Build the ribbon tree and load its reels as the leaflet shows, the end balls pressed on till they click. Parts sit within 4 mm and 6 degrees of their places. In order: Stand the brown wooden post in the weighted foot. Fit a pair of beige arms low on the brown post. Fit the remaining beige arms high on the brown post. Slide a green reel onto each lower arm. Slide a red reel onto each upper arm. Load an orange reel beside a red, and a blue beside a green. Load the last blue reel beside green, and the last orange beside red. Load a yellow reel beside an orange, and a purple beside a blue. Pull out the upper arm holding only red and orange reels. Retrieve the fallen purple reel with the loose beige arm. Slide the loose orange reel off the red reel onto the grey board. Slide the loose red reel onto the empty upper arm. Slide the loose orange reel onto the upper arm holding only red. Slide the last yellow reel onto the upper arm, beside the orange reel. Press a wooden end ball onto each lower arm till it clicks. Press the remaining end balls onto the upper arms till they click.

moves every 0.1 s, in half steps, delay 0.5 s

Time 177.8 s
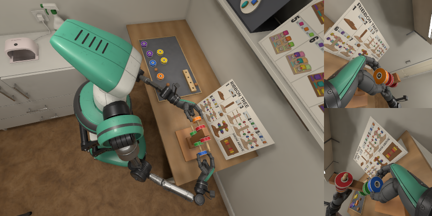C564 R589714282471495595593521530047t516515625i524576626m506577626r490542556l478542551e506731261 L576689326533496406407481468047t515485624i524423625m507423625r490457556l478458551e487726419

R498498510 L504498491
R498500510 L504498491
R496500509 L504500491
R496498509 L504500491502502501500
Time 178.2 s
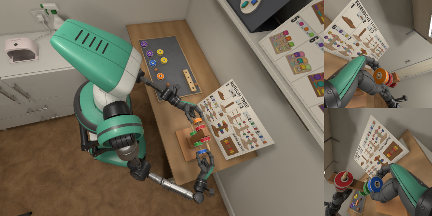C564 R589714284471495595593521530047t516515625i524576626m506577626r490542556l478542551e505732262 L577689323533496406407481469047t515485624i524423625m507423625r490457556l478458551e488726417

R498498510 L504498491
R497500512500498500500 L503498493
R496500509
R496498509
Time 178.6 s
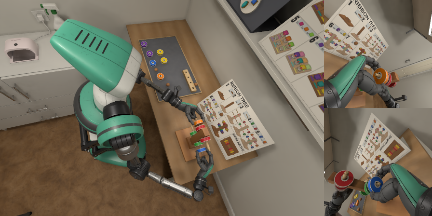C564 R588715286471495595593521530047t516515625i524576626m506577626r490542556l478542550e504732263 L578689321532496405407481469047t515485624i524423625m507423625r490457556l478458551e489726415

R496498509
Rt500507499i500497499m500497499 Lt501493500i500504500m500503500
R499500502499500502500t501500500i500499500m500499500 L498500499499500497500t499500500i500501500m500501500
Rt500499500i500501500m500501500 Lt500501500i500499500m500499500
